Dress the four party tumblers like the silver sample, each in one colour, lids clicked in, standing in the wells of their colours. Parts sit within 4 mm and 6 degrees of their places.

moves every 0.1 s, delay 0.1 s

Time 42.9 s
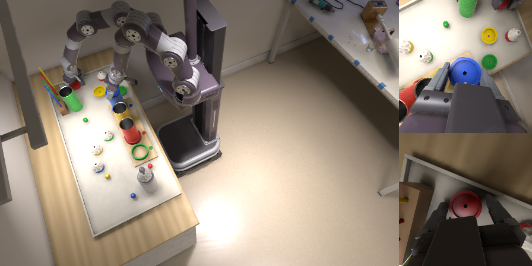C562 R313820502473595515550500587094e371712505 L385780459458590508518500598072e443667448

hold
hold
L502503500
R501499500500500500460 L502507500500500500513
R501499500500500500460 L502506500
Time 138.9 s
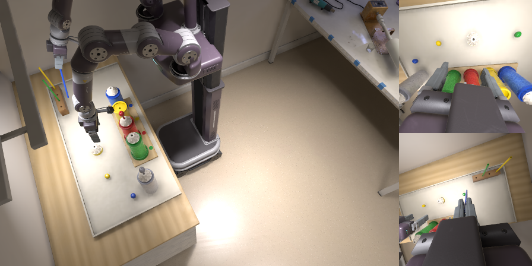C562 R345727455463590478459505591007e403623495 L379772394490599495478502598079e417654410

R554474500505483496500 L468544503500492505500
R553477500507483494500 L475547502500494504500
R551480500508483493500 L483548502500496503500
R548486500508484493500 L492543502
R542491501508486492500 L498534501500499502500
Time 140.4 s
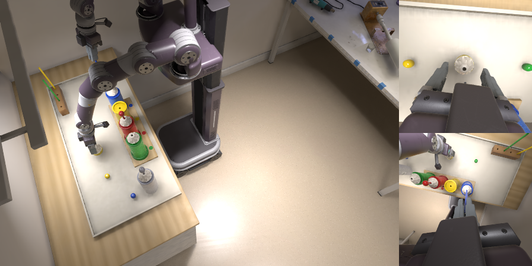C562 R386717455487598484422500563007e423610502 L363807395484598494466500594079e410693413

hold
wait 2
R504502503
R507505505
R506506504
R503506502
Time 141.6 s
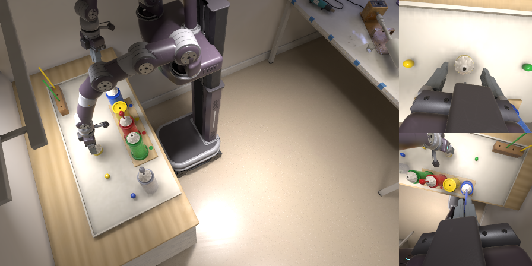C562 R387722457487598484422500563007e422611500 L363807395484598494466500594079e410693413

hold
R502510500 L500505499
R501522500 L499513499
R501533500 L500519499
R501541501 L500519499
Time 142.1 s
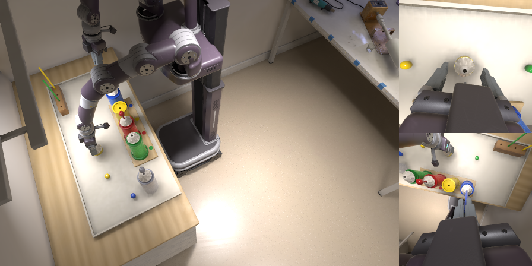C562 R387728457487598484422500563007e419613497 L363811395484599494466500594079e411697413

R501546501 L501516500
R502548501e473531468 L501513501
R502547501e473533467 L501509501e503511501
R501546501e476536470 L501506501e502509501
R502541501 Le501506501
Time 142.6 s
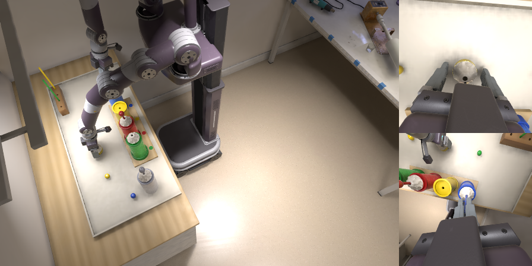C562 R387753457487598484422500563007e407627482 L363818395484599494466500594079e413707413

R502531501 L501500501
R502522501
R501515501
R501508501 L501498500
hold
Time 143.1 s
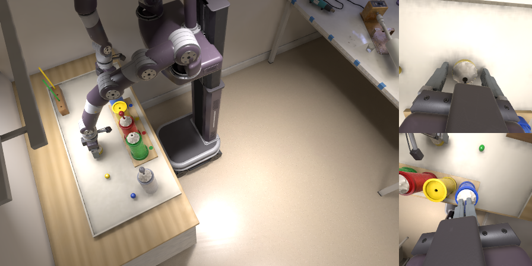C562 R387767457487598484422500563007e401641474 L363819395484598494466500594079e413708413

hold
hold
R501500500500500500518 L501499501500500500475
hold
hold
hold
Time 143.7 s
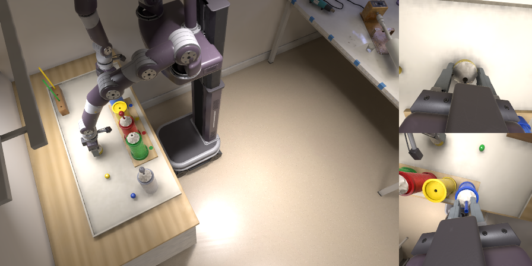C562 R387767457487598484422500563025e400642473 L363819395484598494466500594057e413708413

R501491501 L501490501500500500495
R501476501 L501475501
R499467501 L503460504
R496467503500501500500 L508450509500501499500
R487471506500504500500 L512446514500502499500
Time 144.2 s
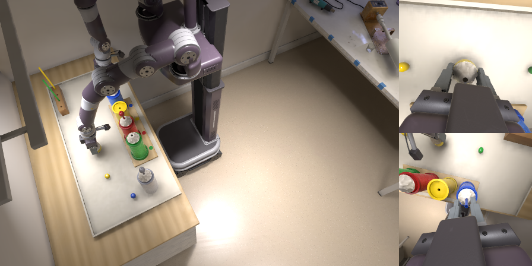C562 R387759456487598484422500563025e403635477 L363810395483598494466500594057e411697413

R475472508499508500500 L516447519500503499500
R464476512500511500500 L520451524500504499500
R454480515500513501500 L523454528500505499500
R449486517500514501500 L526458531500506499500
R446491518499514501500 L528462534500506499500
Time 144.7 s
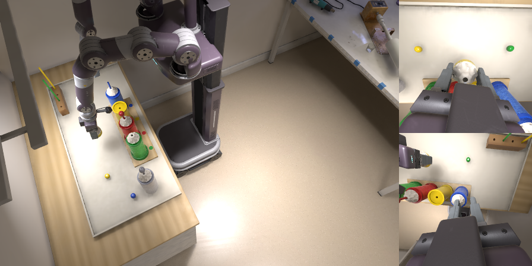C562 R373746461484598485432500574025e402626488 L372784405483598495471500596057e411665417

R446494518499513501506 L530466537501507499500
R446497518500512502500 L532470539501508499500
R447499518500511502500 L534477540500509499500
R447501517500511502500 L534484540500510500500
R447503517500510502500 L528492535500509500500
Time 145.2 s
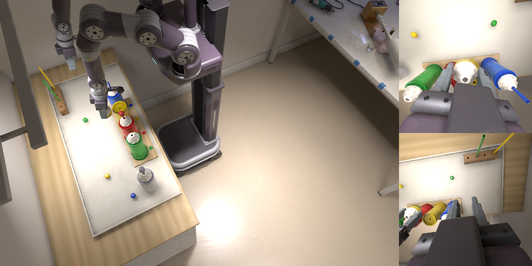C562 R345743469481597488451501587031e390630495 L387768424482598497484500599057e417645429

R447505517500509502500 L519500525500507499500
R447507516500508502500 L511506514501504499500
R447509515500507502500 L507509507501502500500
R448511515500507502500 L505511504500502500500
R450513515500507502500 L503512502
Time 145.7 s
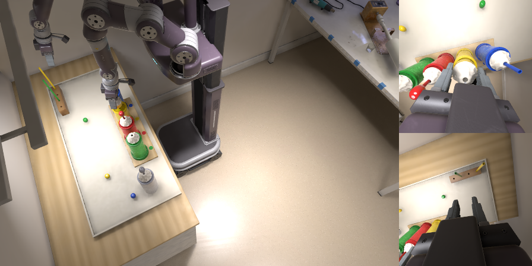C562 R317746477478597491465500593031e377642500 L396769435483598499494500600057e418643436

R453516515500506502500 L502509501500500500500
R458520514500505502500
R469520510500504502500
R482517505
R492514501
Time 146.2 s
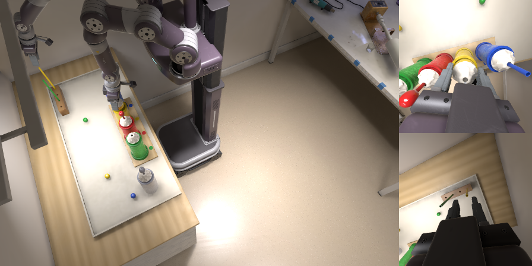C562 R294755484476597494474500597031e366663504 L396773436483599499495500600057e416647437

R499512500
R501508500
R502504500
hold
hold
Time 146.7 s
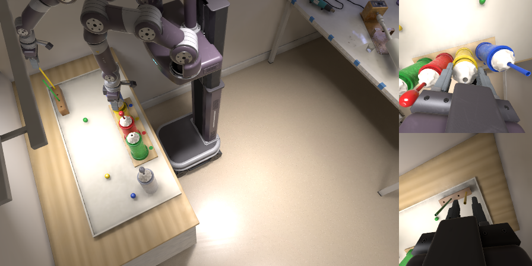C562 R292761485475597494474500597031e364670504 L396772436483599499495500600057e416647437

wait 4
L501499499
hold
hold
hold
R501505499 L503505500
R500513498 L504510499
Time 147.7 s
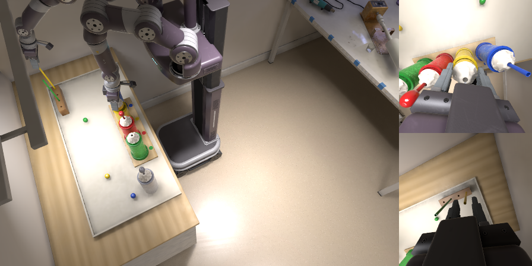C562 R291761485475597494474500597031e364670504 L396773436483599499495500600057e416647437

R500521498 L504511499
R501524499 L502510500
R502519500 L502508500
R502512500 L502506500
R502505500 L502503500
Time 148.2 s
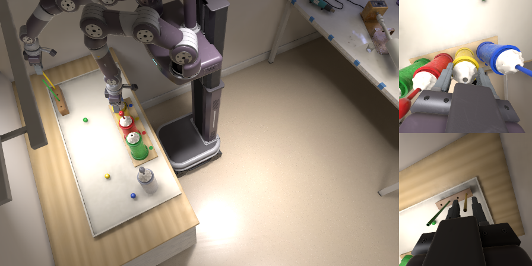C562 R291771484475597494474500597031e363679504 L397778436483599499495500600057e414652436

hold
hold
hold
R501499500500500500477 L501501499500500500514
hold
hold
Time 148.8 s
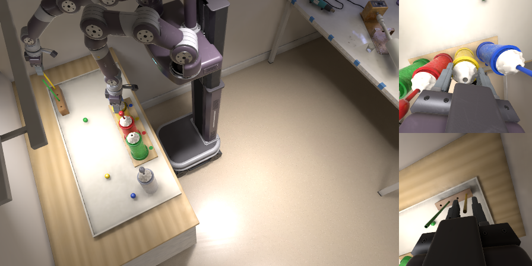C562 R291773484475597494474500597029e363681504 L397779436483598500495499600057e414653436

R502498500500500500497
R502495500 L502496500
R501482500 L502484500
R502467500 L501470498
R503457500500500501500 L499466493500498500500
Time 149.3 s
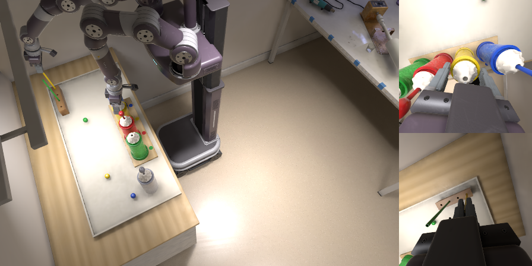C562 R291770484475597493474500597007e363678504 L397777436483599499495500600071e415651436

R507456501 L498470487500495499500
R517458503500500503500 L495475476500491499500
R529461505499500505500 L492481465500488498500
R540463506498500506500 L491489454501484498500
R548466506498499507500 L492497447501482498500
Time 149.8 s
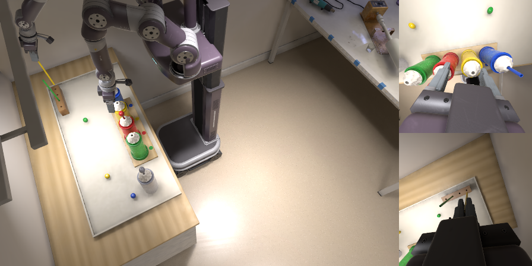C562 R297749486470595492474500597007e369654505 L394762426484599498483500599071e422638430

R552469505498498507500 L495505444501481498500
R553472502499497506500 L498511443501482498468
R554474499499497505500 L501515444501482498500
R554475496498496505500 L503517445501482498500
R554476493498494504500e544473504 L507520447500483498500e500515479
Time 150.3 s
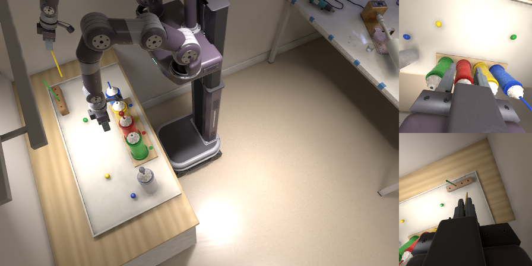C562 R322734488459590488471500596007e388627508 L392765398490599496453498588039e423644412

R554478489499492503500e528487502 L510522449500484498500e506528467
R555479485499491501500 L513524450501484498500e508531466
R554479479499489501500 L515525451501484499500
R554481474500487500500 L519528453501484499500
R552482469500485498500 L520527454501485499500
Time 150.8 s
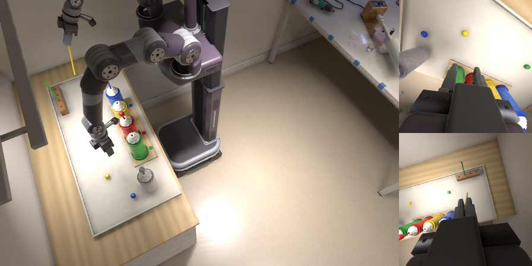C562 R350722483455587480458500591007e410614510 L397777372495600497429499571039e426658394

R550484464501483497500e534491502 L522528456500486498500e508520482
R549486460502482496500e526491499 L524530458500486498500e516537474
R547488457502481495500 L526532461501486499500e518541476
R545489454503480495500 L526532463501486499500
R544491451505480495500 L527534466501487499500
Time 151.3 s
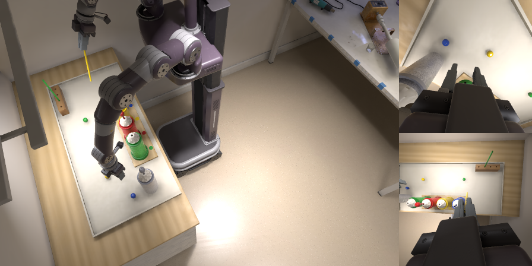C562 R374714466466589471434499575007e426608511 L408792349498600499413499550039e434676379

R541492450506481494500 L525534470500489499500
R537496450506482494500 L520530479500492500500
R532500452506483494500 L512524488499495500500
R525504461506487495500 L505518495
R517506472504491496500 L502513499
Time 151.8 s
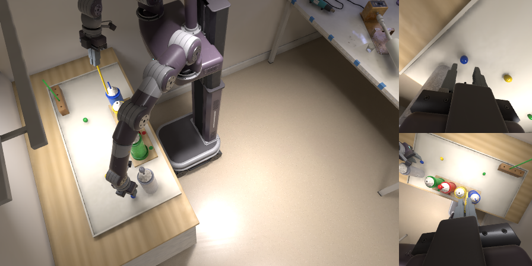C562 R393711441483595473414499550007e428609501 L419808335500600501406500534039e443697373

R510507484502495498500 L501506502
R505507493501497499500
R503507498
R502507501
R501505501 L500499501
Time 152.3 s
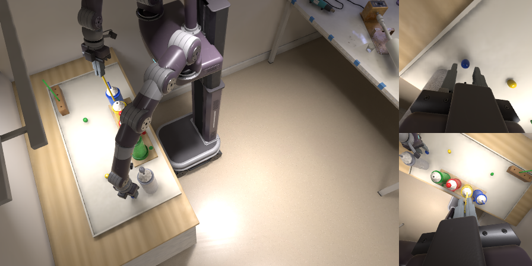C562 R398715432489597477409499542007e426612492 L420811335500600500406500534039e444701374

R500503501
hold
hold
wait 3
R500500503 L500498502
hold
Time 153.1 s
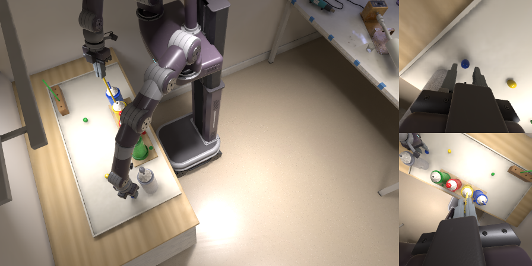C562 R398717432489597477409500542007e426613491 L419811335500600500406500534039e444701374

R500499503
L500499502
hold
R501500502
R504502504
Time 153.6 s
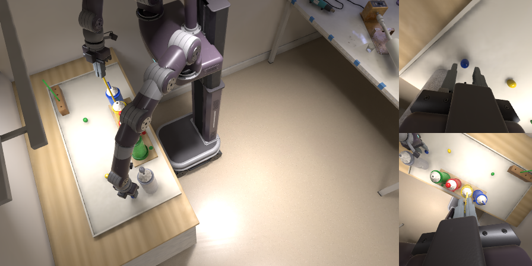C562 R398717433489597477409500542007e425613492 L419811335500600500406500534039e443701374

R506504506
R505505505
R502506503
R501509502
R501509502
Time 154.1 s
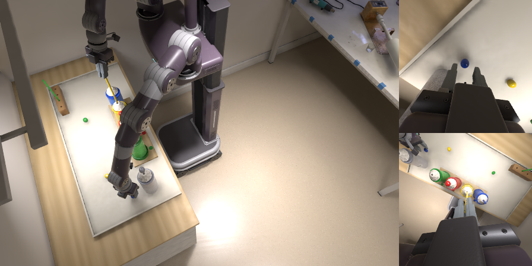C562 R400720434489597477409499542007e426613491 L419811335500600500406500534039e443701374

R501506502
hold
hold
hold
R500509501 L501505502
R500522501 L502512502
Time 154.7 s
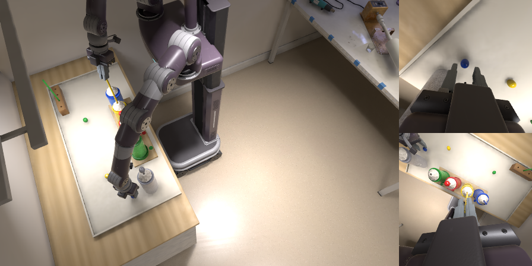C562 R400722434489597477409500542007e425614490 L419811335500600500406500534039e443701374

R500534501 L502518502
R501541501 L501518501
R501546502 L501515501
R501548502499500500500 L501510502
R501548502e486533470 L500504501
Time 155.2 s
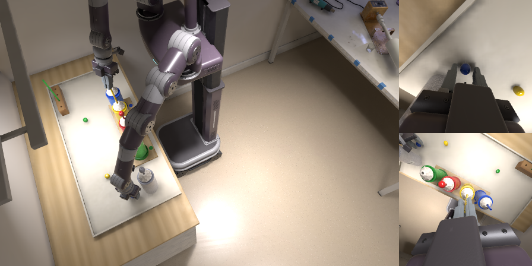C562 R399740434489597477409499542007e420624478 L420820335500600500406500534039e445712376

R501546502e487534472
R501540503e490531477
R501532502e492527482
R501522502
R501515502
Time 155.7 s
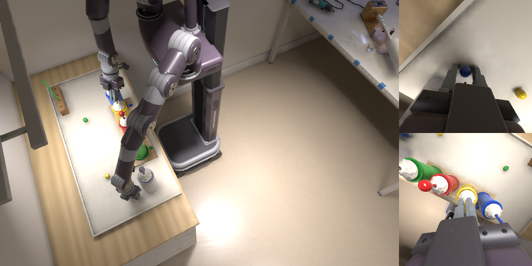C562 R399763434489597477409500542007e414640466 L420821335500600500406500534039e446714377

R501507502
hold
hold
R501500501500500500518 L501499502500500500480
hold
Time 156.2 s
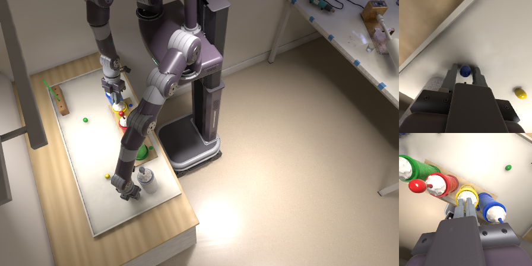C562 R399767434488596476409500542007e413644464 L420821335500600500406500534039e446714377

hold
hold
R500490502 L500490501
R500476502 L500475501500500500494
R498467502 L500461501
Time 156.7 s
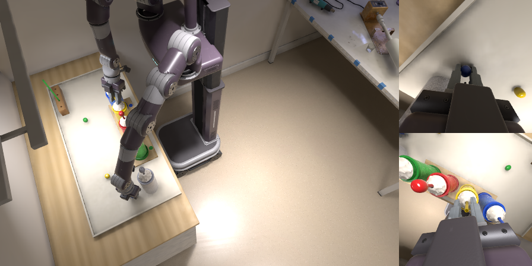C562 R399764434488597476409500542025e413643464 L420819335500600500406500534023e445713377

R495467503500501500500 L501451502
R486471506500504499500 L500449508
R474473510500508499500 L497452515501502499500
R461476514500512500500 L494457525501505499500
R452481517500514500500 L491459534501507500500
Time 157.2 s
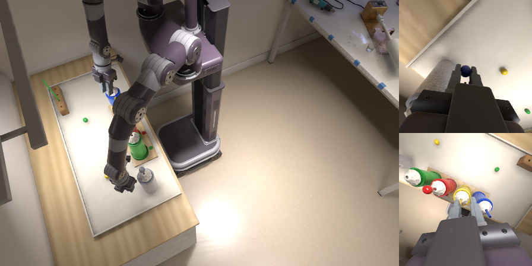C562 R392749436487597477413500549025e413631474 L419796339500600499406500535023e442685373

R447487519500514500500 L489461541501508500500
R445491520500514500500 L489464545501509499500
R445494520500514501506 L489466547501510499500
R445497520500514501500 L488468547501511500500
R446500520501514501500 L488470548501512500500
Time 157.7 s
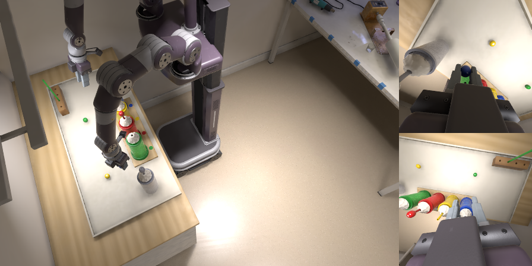C562 R365743445483597481428501569031e402629483 L413777360500600499413500549023e435660383

R446501520501513501500 L488472549501513500500
R445503520500512501500 L487472550501513500500
R446505519500511501500 L487474550501514500500
R446507519500510501500 L487475550501514500500
R447509519500509501500 L487476551501515500500
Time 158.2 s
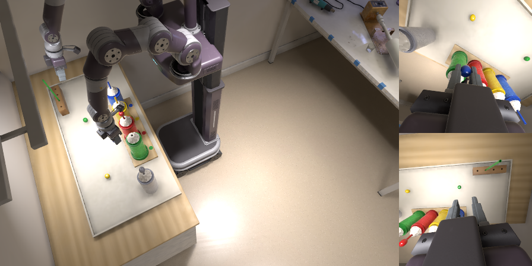C562 R336745454479597486445500583031e388636488 L406763385500600499427500568023e431644400

R448511518500509501500 L487476551501516499500
R448513518500509501500 L487478551501516499500
R451516517500508501500 L487479551501517500500
R456520515500506502500 L486480552501517500500
R467521511500505502500 L486481553501518500500
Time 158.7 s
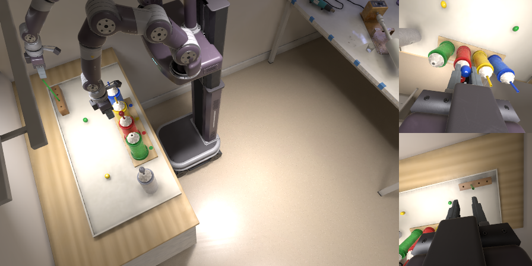C562 R309752462478597489458501591031e374652492 L398752411500600499449500586023e429633419

R481518507 L487482553501518500500
R492514503 L487484553501517500500
R498512500 L487486553501517500500
R501509499 L486490553501517500500
L486495553501517500500
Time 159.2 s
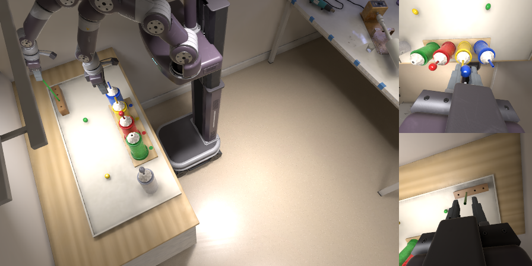C562 R301760465476597489461500592031e369666494 L391744438500600499477501597023e429628437

L487501548501514500500
L491506537501511501500
L495510523501507501500
L498513513501504500500
R502499499 L500513506
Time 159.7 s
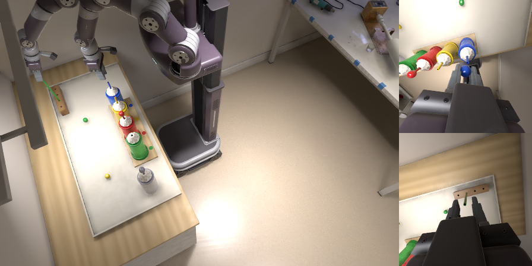C562 R301761465476596489461500592031e369667494 L385746457500600500497500600023e426632450

L501512502
L501508501
L501504500
L501501500
hold
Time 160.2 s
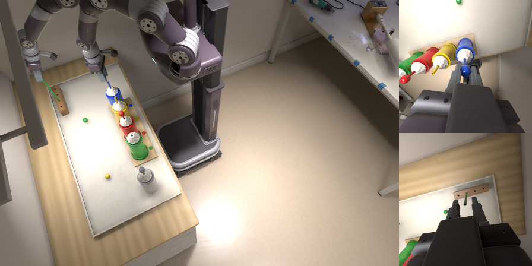C562 R301761465476596489461500592031e368667494 L385751458500600500497500600023e423636451

hold
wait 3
R502498498 L503500498
hold
hold
R502499499
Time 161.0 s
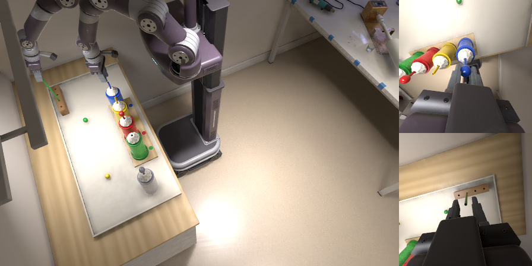C562 R301761464476596489461500592031e369667493 L385752458500600500497500600023e423636451

hold
R502499500
L503502500
L506506500
L507509500
L507510500
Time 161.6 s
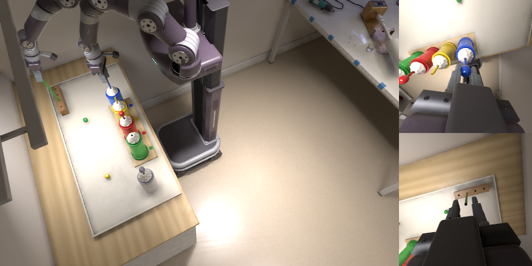C562 R302761464476596489460500592031e369667493 L386753458500600500497500600023e423637451

L505510500
L503509500
L502508500
L502507499
L501507499
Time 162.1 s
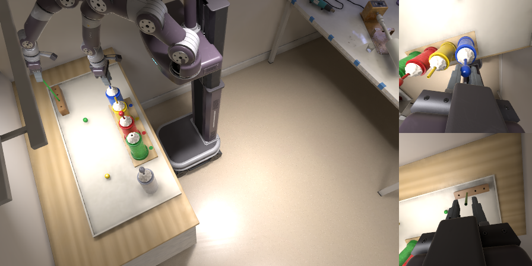C562 R301761464476596489461500592031e369667493 L388759458501600500497500600023e421640452

L502508499
L502506500
hold
hold
L502500499500500501511
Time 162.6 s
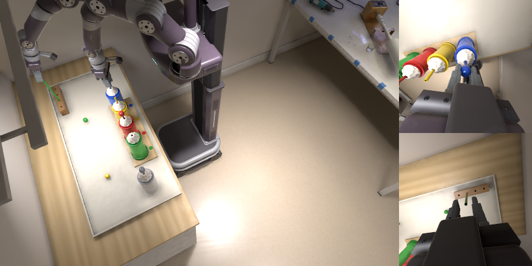C562 R302761464476596489461500592031e369667493 L388761458500600500497500600023e420642452

hold
L501499499500500500500
L501489500
L501476500
L501473497
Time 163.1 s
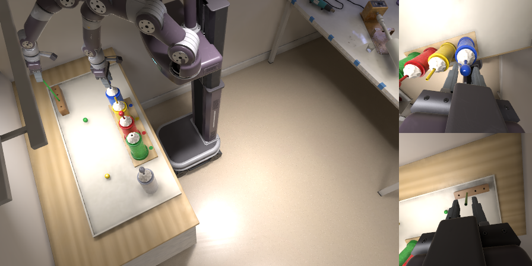C562 R301761464476597489460500592031e369667493 L387759458500600500497500600034e420642452

L501479493500499500500
L501485487500497501500
L500489479500495501500
L499494466500492502500
L499501454500489502500
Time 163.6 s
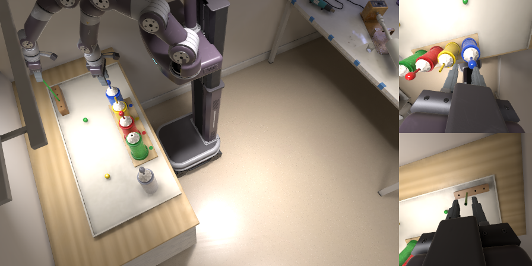C562 R302761464476596489460500592031e369667493 L387750451499600500492500600034e425634448

L500508447500488503500
L500514445499488503504
L499518446499487503500
L499521447499488503500
L499523448498488503500
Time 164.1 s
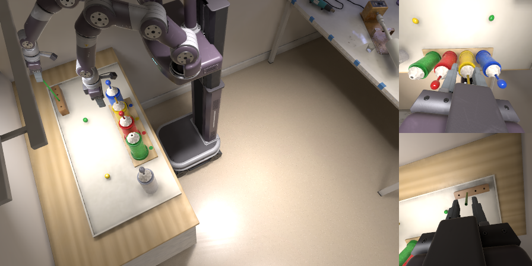C562 R302761464476596489460500592031e369667493 L386756424494600500471498596038e423637431

L499525448498489502500
L499526449498490502500
L499527450498490503500
L500529450498491503500
L500530452498491502500
